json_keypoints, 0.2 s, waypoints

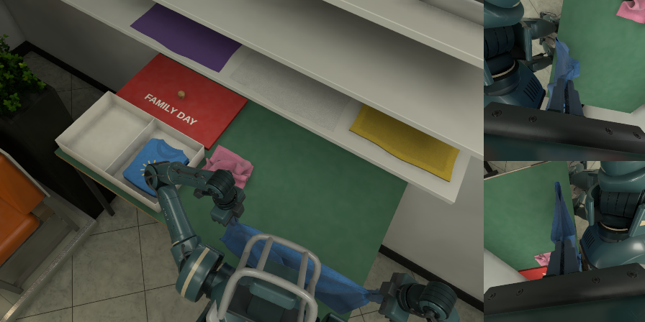R 204 -239 424, 1 35 -94, -100 3 0, 3. L 216 196 361, -1 -24 -97, 100 -3 -1, 4. Base. Camera -134 31 1420, 45 20 -87, 50 -87 5
{"right": {"points": [202.4, -281.0, 535.9, 215.2, -238.9, 423.7, 192.3, -238.4, 423.7]}, "left": {"points": [217.9, 224.6, 477.3, 228.2, 195.8, 360.6, 204.4, 196.5, 360.8]}, "base": [0.0, 0.0, 0.000]}

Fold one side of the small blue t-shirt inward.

{"right": {"points": [199.4, -282.2, 555.5, 211.3, -237.9, 444.2, 190.9, -237.3, 444.1]}, "left": {"points": [217.4, 224.8, 495.1, 227.0, 196.1, 378.4, 204.5, 196.8, 378.6]}, "base": [-0.1, 0.1, 0.000]}
